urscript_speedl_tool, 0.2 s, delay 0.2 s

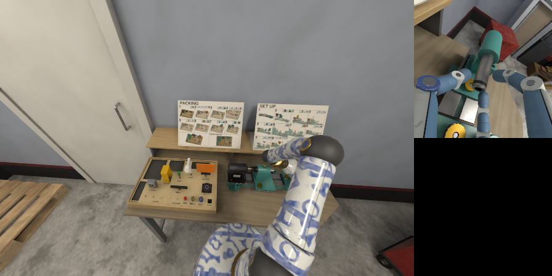R 542 661 445, 89 45 -7, -8 0 -100, 37, tips 0 -28 146, 22 12 147, -23 14 146. Base. Head 4 42. Camera 812, 0 67 74, 100 0 0

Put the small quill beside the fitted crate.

speedl(in_tool([0.026, -0.003, 0.054, 0.00, 0.00, 0.00]), a=5)
rq_move(187)
set_thumb([0.000, 0.000, 0.000])
set_index([0.000, 0.000, 0.000])
set_middle([0.000, 0.000, 0.000])
set_base([0.000, 0.000, 0.00])
set_head([0.00, 0.00])
